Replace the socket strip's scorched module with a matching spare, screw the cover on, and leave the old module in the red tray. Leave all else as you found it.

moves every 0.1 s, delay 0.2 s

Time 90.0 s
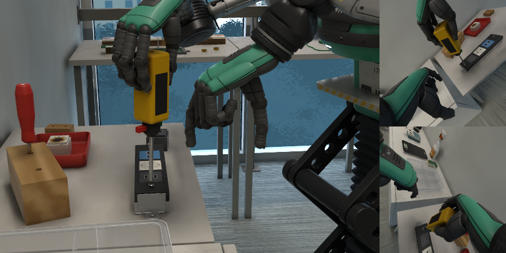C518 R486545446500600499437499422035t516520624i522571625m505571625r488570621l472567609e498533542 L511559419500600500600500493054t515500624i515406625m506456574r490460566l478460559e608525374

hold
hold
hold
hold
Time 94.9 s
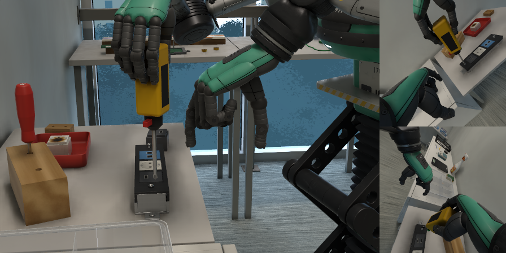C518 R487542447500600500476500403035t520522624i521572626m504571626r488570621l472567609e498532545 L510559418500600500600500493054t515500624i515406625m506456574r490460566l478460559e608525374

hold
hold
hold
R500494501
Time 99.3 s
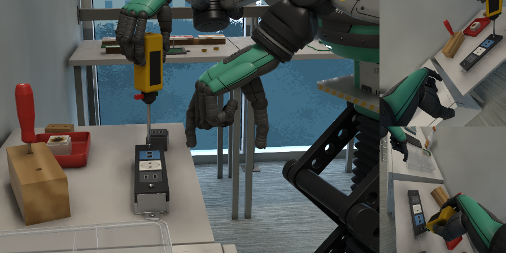C518 R481545494498600498437498423035t521522624i520573626m504571625r488569621l472567609e511532590 L511559419500600500600500493054t515500624i515406625m506456574r490460566l478460559e608525374

hold
hold
hold
hold
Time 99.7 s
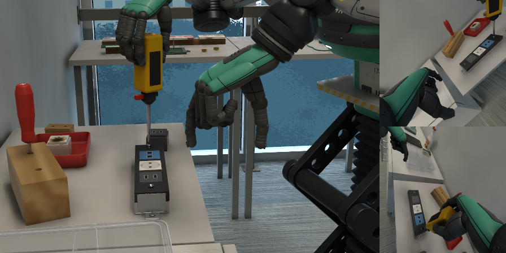C518 R481545494498600499437498422035t521522624i520573626m504571625r488569621l472567609e511532590 L511559419500600500600500493054t515500624i515406625m506456574r490460566l478460559e608525374

hold
hold
hold
hold
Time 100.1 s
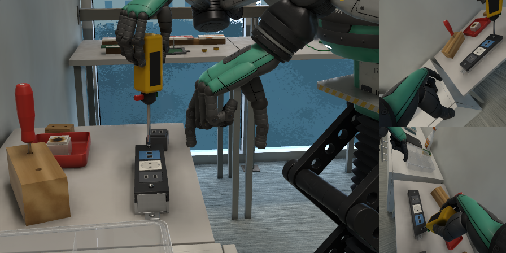C518 R481545494498600499437498422035t521522624i520573626m504571625r488569621l472567609e511532590 L511559419500600500600500493054t515500624i515406625m506456574r490460566l478460559e608525374

hold
hold
hold
hold
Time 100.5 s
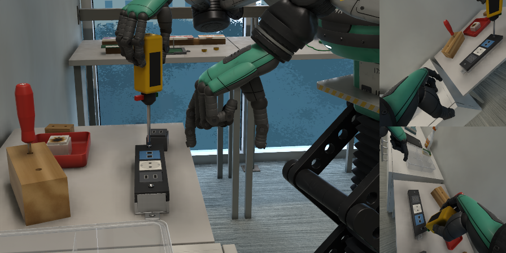C518 R481545494498600499437498423035t521522624i520573626m504571625r488569621l472567609e511532590 L511559418500600500600500493054t515500624i515406625m506456574r490460566l478460559e608525374

hold
hold
hold
hold
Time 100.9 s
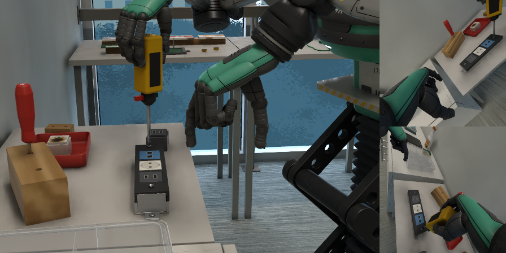C518 R481545494498600499437498423035t521522624i520573626m504571625r488569621l472567609e511532590 L511559418500600500600500493054t515500624i515406625m506456574r490460566l478460559e608525374

hold
Rt500539485r500495499
hold
Rt506539485i499478494
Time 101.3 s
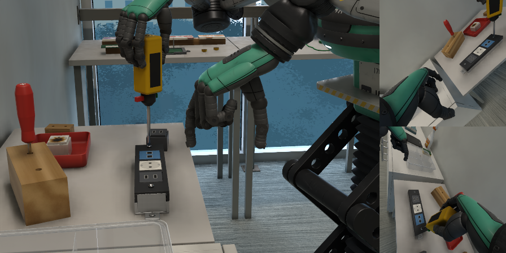C518 R481545494498600499437498422035t517522624i521572626m504572626r487572622l472567609e511532590 L511559418500600500600500493054t515500624i515406625m506456574r490460566l478460559e608525374

Rt511540485
Rt517541484i499482494r501490497
R497504503501501499500t521542484i499484495
R498501503501498499500t522542484r501490497
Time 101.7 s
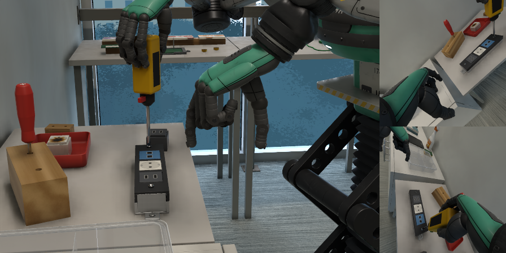C518 R482545494499600499439498421035t506520623i522568625m505573626r487575622l472567609e511532590 L511559418500600500600501493054t515500624i515406625m506456574r490460566l478460559e608525374

R498499502501494500500t522543483i498483495r500491498
R499498502500490500500
R500497502500487500500
R500497501500487500500t518542482i498480493m498486495
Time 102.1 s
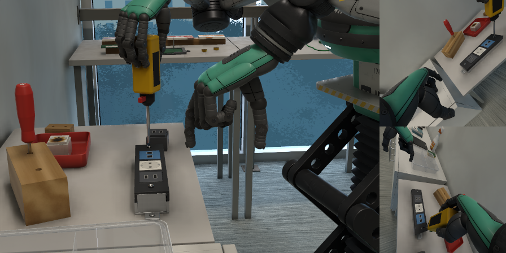C518 R481545495499600500447499416036t512520624i522569625m505573626r487574622l472567609e512531591 L510559418500600500600500493054t515500624i515406625m506456574r490460566l478460559e608525374

R501496500500487501500
R502495500500488501500
R502494500500491500500
R502492500500493500500t510540483i498476493m500488496r501495499
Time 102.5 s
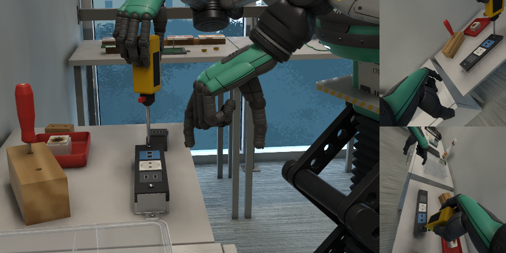C518 R481545495499600500469499405035t521522624i521572626m503572625r486570621l472567609e512531591 L510559419500600500600500493054t515500624i515406625m506456574r490460566l478460559e608525374

R502491500500496501500
R502489500500499501500t507539484m501489496
R502488500t496538485i500476493
hold
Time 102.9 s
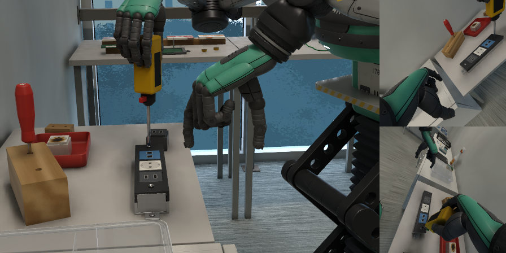C518 R481545495499600500478500402034t525522624i520573626m503571625r487568621l472567609e511531591 L510559418500600500600500493054t515500624i515406625m506456574r490460566l478460559e608525374

hold
hold
hold
hold
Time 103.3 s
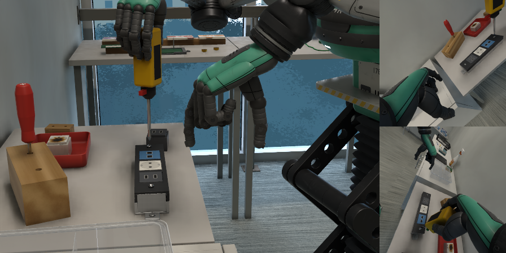C518 R482542495499600499477499403034t523522624i520573626m503571625r487568621l472567609e511531590 L511559419500600500600500493054t515500624i515406625m506456574r490460566l478460559e608525374

hold
R500501501
hold
hold
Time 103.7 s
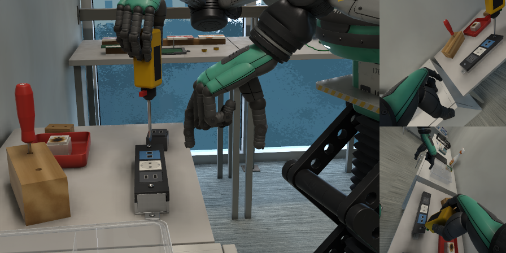C518 R481542495499600499477499403034t523522624i520573626m503571625r487568621l472567609e511531590 L510559419500600500600500493054t515500624i515406625m506456574r490460566l478460559e608525374

hold
R500494499
R499488497
R493482487500504500500
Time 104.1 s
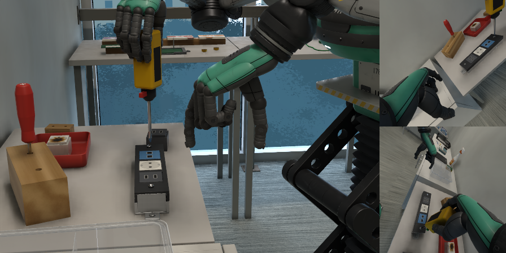C518 R481543495499600500476499403034t523522624i520573626m503571625r487568621l472567609e510531590 L510559419500600500600500493054t515500624i515406625m506456574r490460566l478460559e608525374

R487479475500509500500
R481475465500513500500
R477472459500515500500
R474474458500516501500
